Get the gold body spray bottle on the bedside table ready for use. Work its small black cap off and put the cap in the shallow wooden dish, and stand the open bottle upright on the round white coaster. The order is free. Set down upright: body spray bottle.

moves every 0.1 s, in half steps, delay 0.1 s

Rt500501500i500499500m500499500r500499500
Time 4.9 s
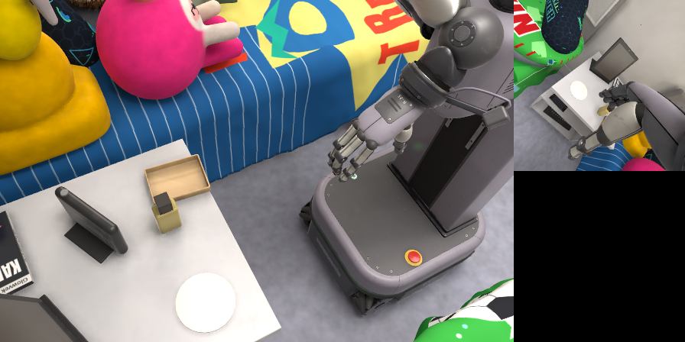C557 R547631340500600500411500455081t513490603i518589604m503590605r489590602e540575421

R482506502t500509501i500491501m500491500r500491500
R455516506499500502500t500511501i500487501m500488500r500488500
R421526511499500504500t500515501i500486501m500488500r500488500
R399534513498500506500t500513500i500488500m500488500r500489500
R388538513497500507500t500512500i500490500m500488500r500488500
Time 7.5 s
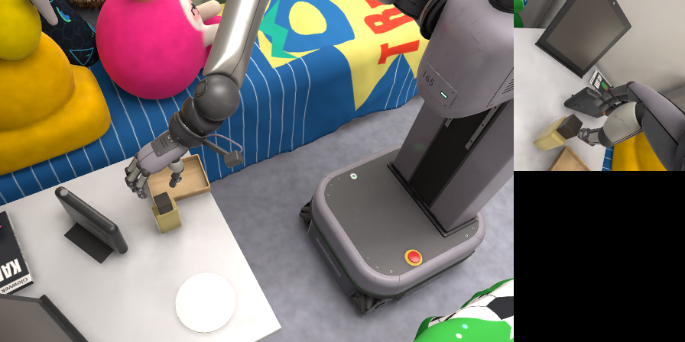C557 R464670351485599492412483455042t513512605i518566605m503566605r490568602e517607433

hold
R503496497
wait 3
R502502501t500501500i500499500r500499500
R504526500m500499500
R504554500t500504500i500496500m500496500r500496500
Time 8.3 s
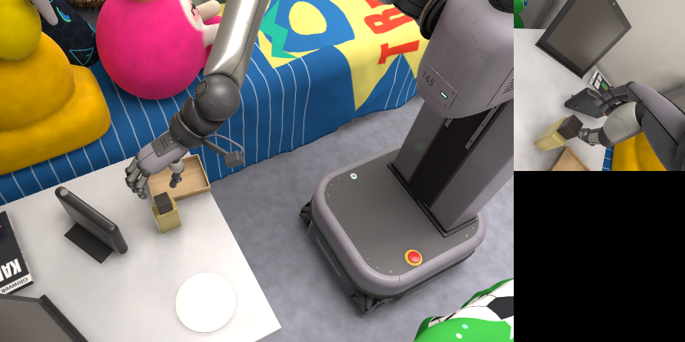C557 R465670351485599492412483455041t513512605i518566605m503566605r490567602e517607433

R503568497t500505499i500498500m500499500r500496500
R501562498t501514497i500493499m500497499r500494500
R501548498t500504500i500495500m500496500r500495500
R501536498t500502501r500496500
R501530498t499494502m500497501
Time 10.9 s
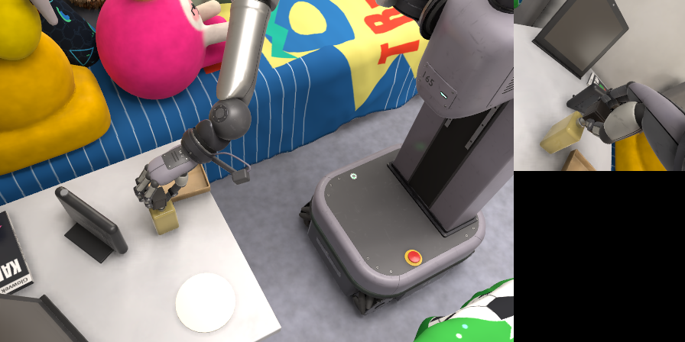C557 R464678351474596487414471457020t512528602i517560606m503561605r490555602e515612433

R503492499501500496500
hold
R503498499
hold
R503498503
R506498530501500498500
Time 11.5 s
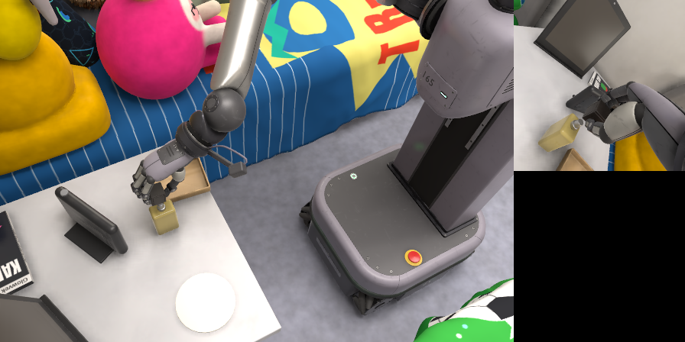C557 R464676351479597489413476456020t512528602i517560606m503561605r490555602e516609432

R510502559
R511512590501500496500
R515526602502500494500
R513552595505500493500e502524580
R511574577505500493500e499536558
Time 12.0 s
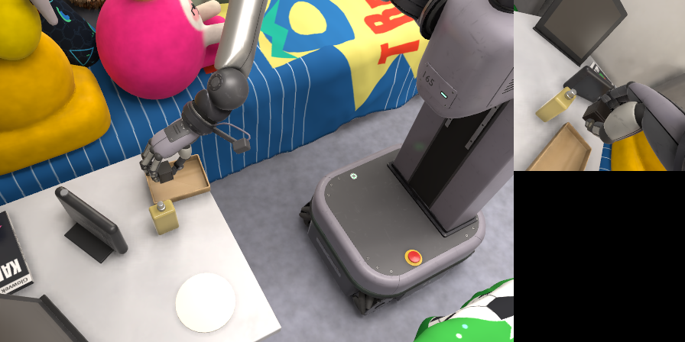C557 R467678366481598490413479456020t512528602i517560606m503561605r490555602e516608444

R510590553
R506590534502500494500
R504578517
R503566510501500498500
R503550503
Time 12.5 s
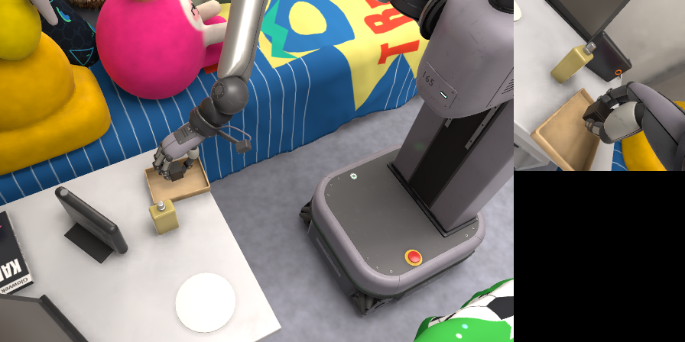C557 R468696376485599492412483456020t512528602i517560606m503561605r490555602e516617451

R502534501
R501518498
hold
Rt503526487i500480493m501491497
hold
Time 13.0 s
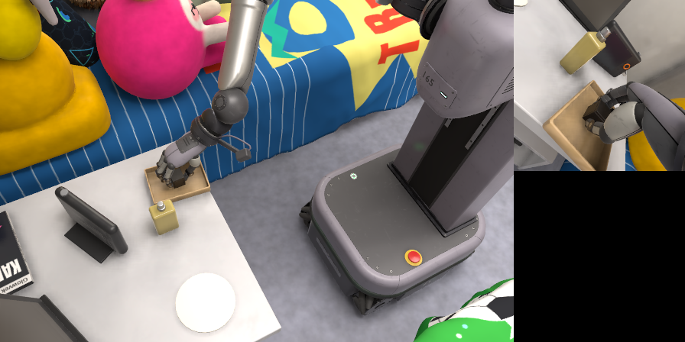C557 R468703376485599492412483455020t512528602i517560606m503561605r490555602e515621450

hold
Rt502514495i499490498m500495499
Rt501500500i499500500m499500500
Rt501499500i499502500m499501500r500502500
Rt500497500i500503500m500503500r500503500
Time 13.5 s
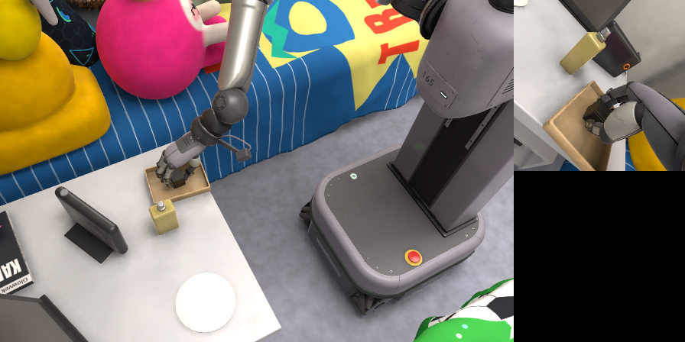C557 R468703376485599492412483455022t512527602i517561606m503562606r490555602e515621450

Rt500497500i500503500m500503500r500505500
Rm500503500
Rt500495501i500501500m500500499r500505500
Ri500499500m500498500r500504500
R502486501496500499500t500485502i500506500m500505500r500510500
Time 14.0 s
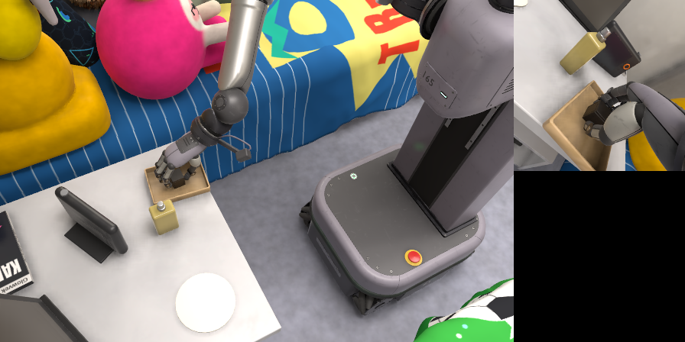C557 R468703376485599492412483455029t512523602i517565606m503565605r490561602e515621450

R501464503489498496500t501477501i500511500m500511500r500513500
R499442502479496494500t501478501r500512500e512484547
R497430501469494490500t500490500e515484555
R495428496464492488500e516488553
R492430486463492486500t500502500e514490542
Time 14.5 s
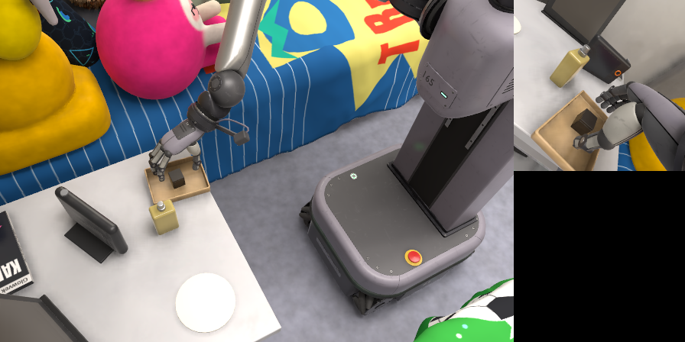C557 R468693376489597479412481456061t513501604i517575606m503575605r490575602e516619456

R487436473463492486500e507492520
R481446461463492486500
R477460448462492488500
R475474441462492488500
R475488441464492488500
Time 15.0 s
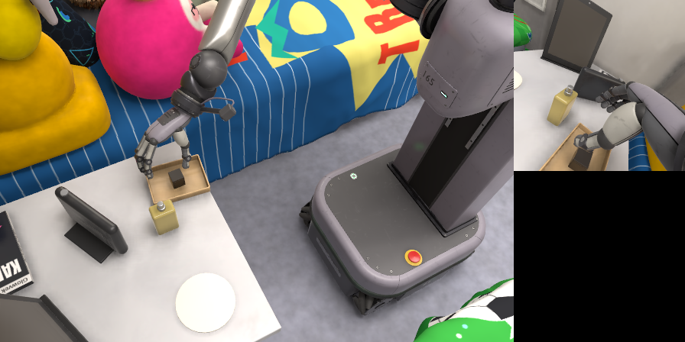C557 R464681368501588452413477456060t513503604i517575606m503575605r490576602e518617459

R476496444466492489500
R481500459476494491500
R490500477485498494500
hold
R501498498
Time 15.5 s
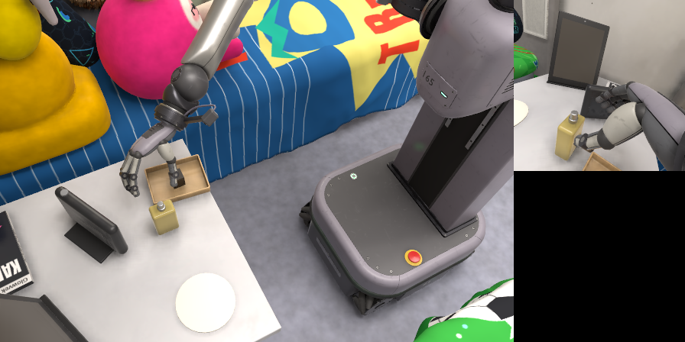C557 R460680358509576436413474457060t513503604i517575606m503575605r490576602e515622452

hold
hold
R508522484500498500500t500501500i500499500m500499500r500499500
R514546469500496500500t500504500i500497500m500496500r500496500
R519560462t500505500i500499500m500499500
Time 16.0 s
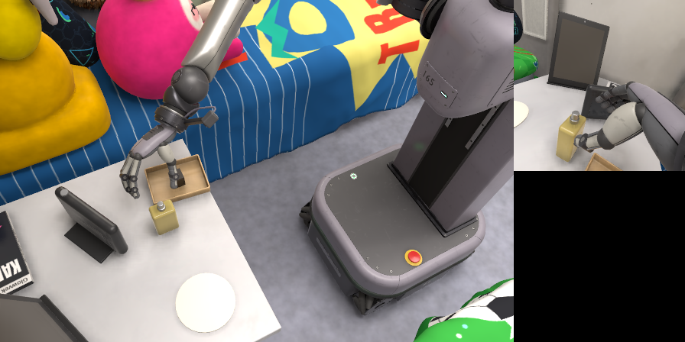C557 R461682357509576436413474457059t513503604i517575606m503575605r490576602e515624452

R517554468t500512500i500495500m500497500r500495500
R512536479t500504500m500496500
R509522486
Rt500504500i501500500m500499500r500497500
Rt500499500i500499500m500499500r500499500
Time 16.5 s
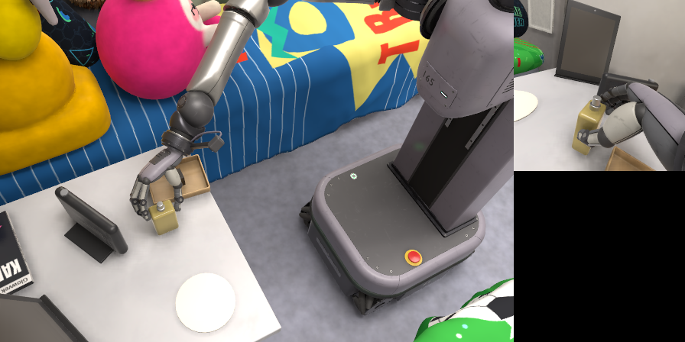C557 R463692351510576436414474456047t513510604i517570606m503570605r490570602e515635448

Ri500499500
Rt500499500i500496500m500496500r500496500
Ri500501500m500495500r500495500
Ri500501500m500495500
Rm500498500r500495500
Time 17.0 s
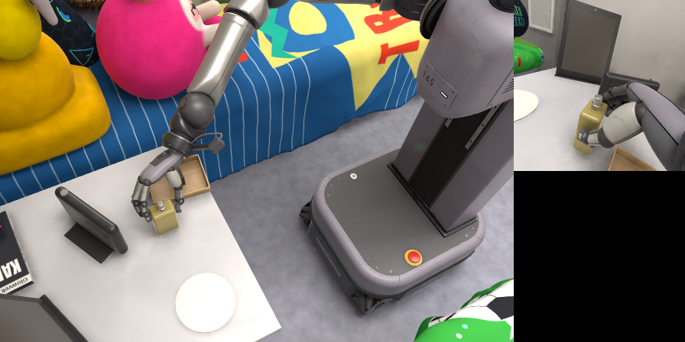C557 R463692351510576436414474456045t513510604i518570606m503567605r490565602e515636448

Rt500510499i500494499m500498499r500498500
Rt501520497i500488499m501496499
Rt502527494i500484498m501493498
R501490498i500486498r500496499
R501482498t501525494i499484498m500490498r500495499
R501468498i499484497r500495499
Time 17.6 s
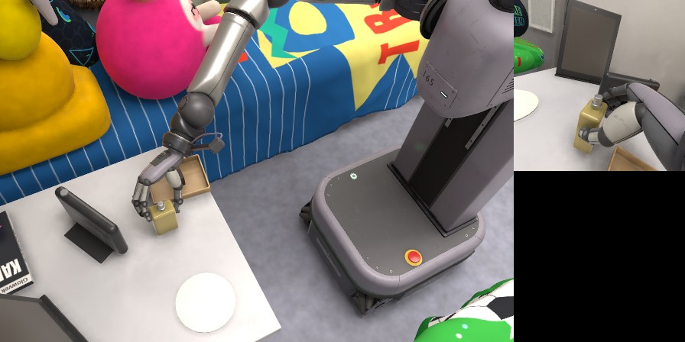C557 R463692351510576436414475456041t513514604i518568605m504566605r490563602e515635448

R502462501
R502468501t502526494
hold
R503492499
hold
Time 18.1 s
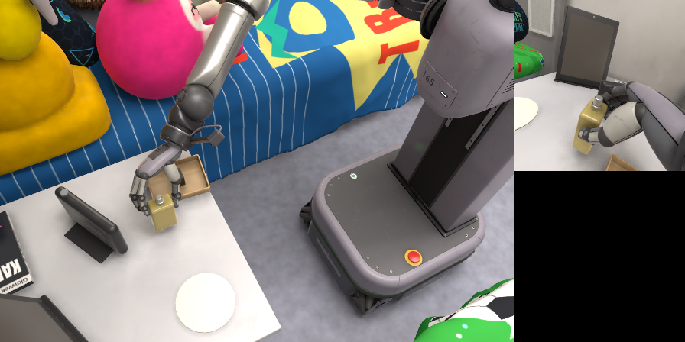C557 R463686351510576436414474456040t513513605i517567605m503565605r489560602e514631448

hold
R520492471
R535486441503500499500
R555484407503500497500e496516449
R562484393505500498500e497518435
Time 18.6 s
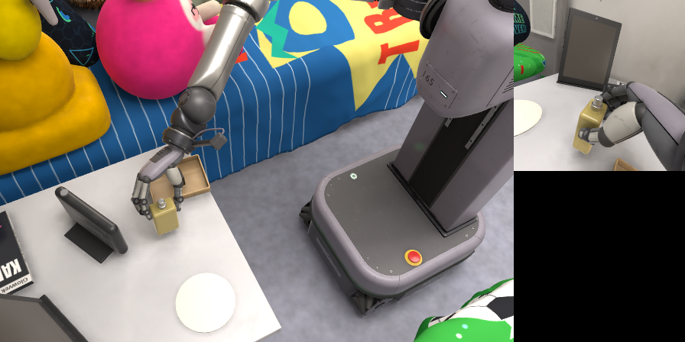C557 R466685347510576436414475456040t513513605i517566605m503565605r489560602e514631446

R568492389505500498500
R568494389503500497500
R563502396503500497500
R557508406
R544522429
